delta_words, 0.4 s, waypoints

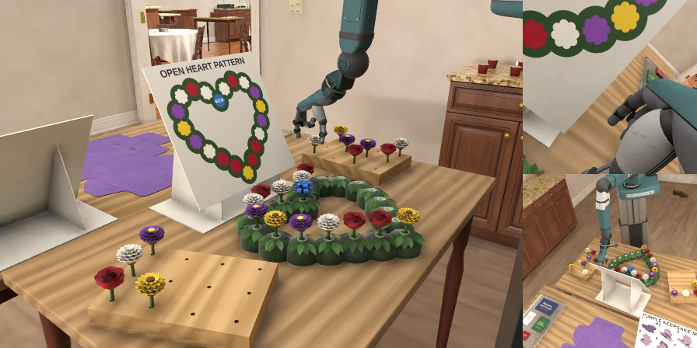R 129 366 1172, 0 100 0, -72 0 69, 42, tips 15 8 125, 15 86 126, 7 43 74. Camera 506, 0 38 93, 100 1 0

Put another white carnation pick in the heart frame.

R right 34 down 15 away 153 cw 13 open 1t500500500i500500500m500500500
